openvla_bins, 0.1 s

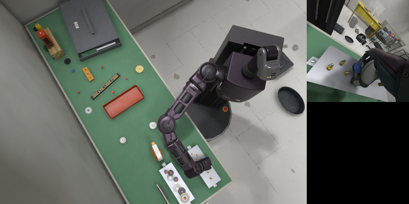R 276 337 1302, 0 25 97, 94 -32 8, 13, tips 14 22 91, 14 56 91, 5 38 54, -9 35 48, -18 35 44. Base. Camera 2234, 0 -25 -97

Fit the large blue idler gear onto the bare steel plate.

128 128 128 128 128 128 0 128 128 128 128 128 128 128 128 128 128 128 128 128 128 128 128 128 128
